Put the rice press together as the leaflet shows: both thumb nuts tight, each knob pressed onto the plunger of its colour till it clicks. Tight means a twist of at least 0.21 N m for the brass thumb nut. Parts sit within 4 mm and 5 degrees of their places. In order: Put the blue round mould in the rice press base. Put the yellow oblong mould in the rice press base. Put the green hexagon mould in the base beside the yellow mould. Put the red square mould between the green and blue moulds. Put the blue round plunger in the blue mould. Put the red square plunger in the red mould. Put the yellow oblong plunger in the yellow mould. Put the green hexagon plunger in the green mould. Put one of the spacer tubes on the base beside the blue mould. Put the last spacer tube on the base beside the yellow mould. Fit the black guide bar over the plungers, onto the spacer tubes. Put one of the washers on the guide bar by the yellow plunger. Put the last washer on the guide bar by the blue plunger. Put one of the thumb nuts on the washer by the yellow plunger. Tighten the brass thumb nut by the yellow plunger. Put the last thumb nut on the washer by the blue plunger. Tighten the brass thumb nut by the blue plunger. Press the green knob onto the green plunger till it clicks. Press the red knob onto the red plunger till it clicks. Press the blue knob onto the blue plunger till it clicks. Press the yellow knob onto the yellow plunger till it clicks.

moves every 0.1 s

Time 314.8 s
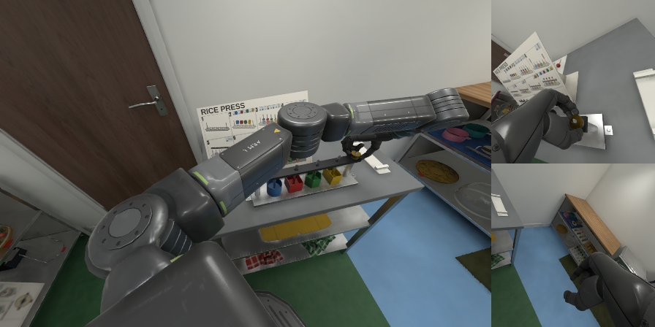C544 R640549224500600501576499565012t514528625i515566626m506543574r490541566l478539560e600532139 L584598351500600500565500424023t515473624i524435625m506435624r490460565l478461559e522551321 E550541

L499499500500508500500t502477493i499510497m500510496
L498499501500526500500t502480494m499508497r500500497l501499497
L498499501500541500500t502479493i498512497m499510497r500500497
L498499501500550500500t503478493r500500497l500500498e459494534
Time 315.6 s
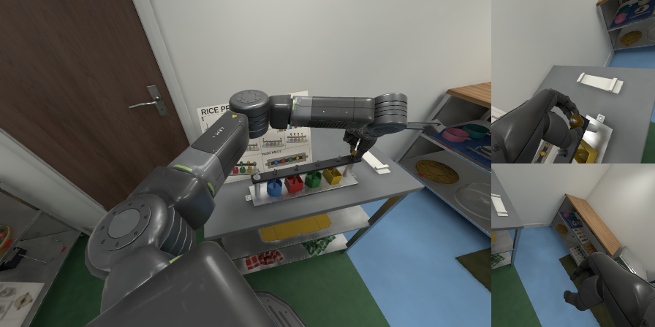C544 R641549224500600501576499565012t514528625i515566626m506543574r490541566l478539560e601532139 L584598351499600500454500411021t515472624i524435625m506436624r490460558l479460553e496549341 E550541

L498499499500555500500t500493499i500503499m501501500
L498499499500552499500t500494499m501501500l500499499e468505512
L499499500499548499500t500495499r499499499e478501507
L499499500499546499500t500496499i499503499r499498499
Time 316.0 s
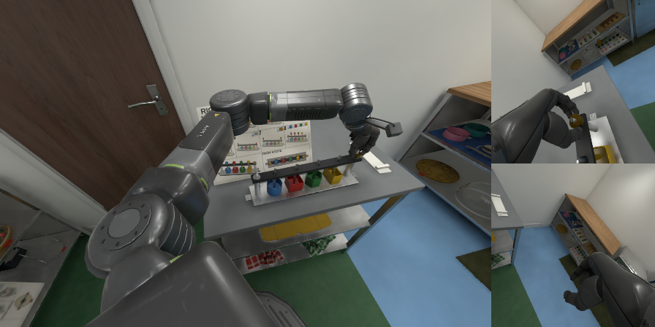C545 R641548224500600500576500565012t514528625i515566626m506543574r490541566l478539560e601532139 L584598351499600500410499457023t515472624i524434625m507435625r490459557l478459551e484550345 E550541

L499499500499544499500i499504499
L499499499500542499500r500499500
L499499499500543499500t500494498i500505499m500503499
L499499500500544499500t500492498i499506499
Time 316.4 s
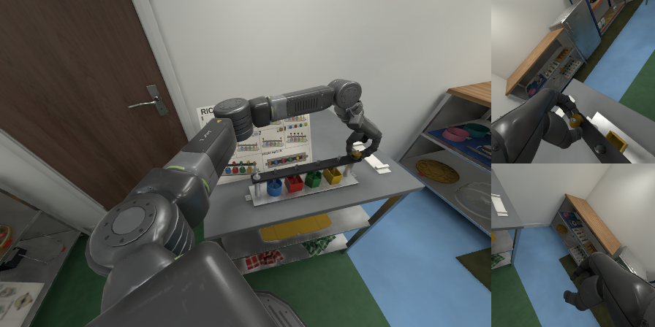C545 R641549224500600500576500565012t514528625i515566626m506543574r490541566l478539560e601532139 L584598351499600500403499525023t515472624i524434625m507435625r490458557l478458551e485555345 E550541

L498499499499534499500t500491498m500504499
L498499499500516499500t500489497i499507498m500505498r500499499
hold
Lt501490498i500506499m500504499
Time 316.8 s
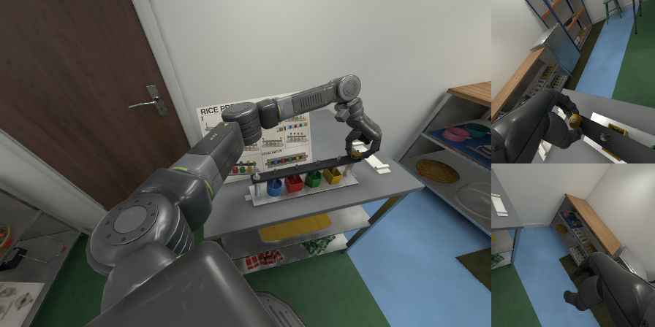C545 R640549224500600501576499565012t514528625i515566626m506543574r490541566l478539560e600532138 L584598351501600500411501546022t514472624i523435625m507435625r490457556l478458551e490557343 E550541

L498499499500500500500t502491498i499505499
Lt501494499i499504499m500503499
L499499500500501501500t500498499i500501499m500501499
L498499500500502501500t500501500i500499500m500499500
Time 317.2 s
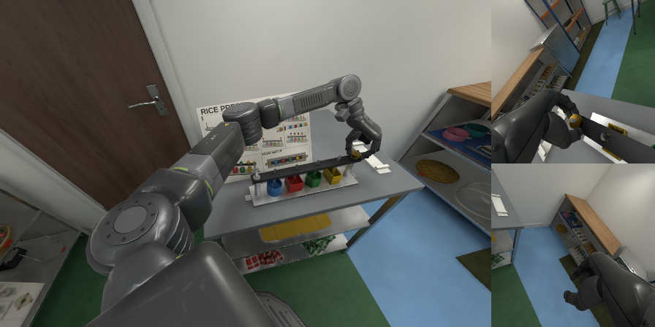C545 R640548224500600501576499565012t514528625i515566626m506543574r490541566l478539560e601532138 L584598351500600500412500547023t514473624i524434625m506435625r490457556l478458551e491557342 E550541

L498499500500502500500t500501500i500499500
L498499500500498500500t500502500i500498500m500498500
L499499500500481500500t500502500i500498500m500498500
L499499500501465500500t500503500i500497500m500496500
